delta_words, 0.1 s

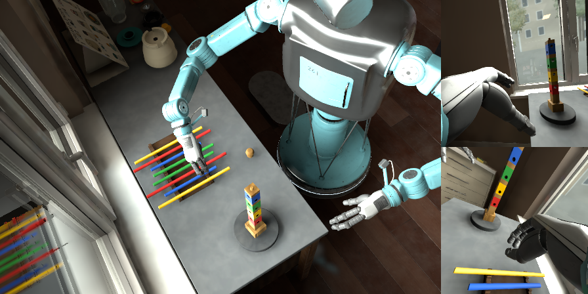R -194 1257 647, 26 94 -21, 9 -24 -97, 10, tips 15 35 123, 24 59 125, 6 60 124. L 233 1199 443, -76 65 6, 48 49 73, 96, tips 15 12 123, 21 -106 124, 4 -106 125. Base. Camera 2094, -9 86 50, 99 11 0

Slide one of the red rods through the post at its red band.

R left 30 down 25 away 34 ccw 13 tipleft 9 open 4t500498501i500502501m500502501 L right 0t500500500i500500500m500500500
